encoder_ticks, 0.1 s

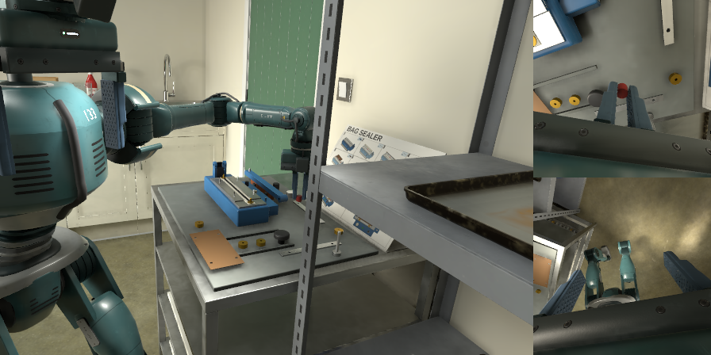R joints 152 35 -120 97 -41 97 -129, 379 -173 383, 0 0 -100, 0 -100 0, 110. L joints 92 87 -88 100 -90 93 125, 387 490 124, 1 0 -100, 93 37 1, 15. Torso joints 357. Base. Camera 714 -406 481, -41 86 -31, 89 45 5
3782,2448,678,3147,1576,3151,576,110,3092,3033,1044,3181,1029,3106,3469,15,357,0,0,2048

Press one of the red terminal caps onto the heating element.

3782,2448,678,3147,1576,3150,576,110,3082,3138,1058,3305,1040,3111,3488,0,357,0,0,2048
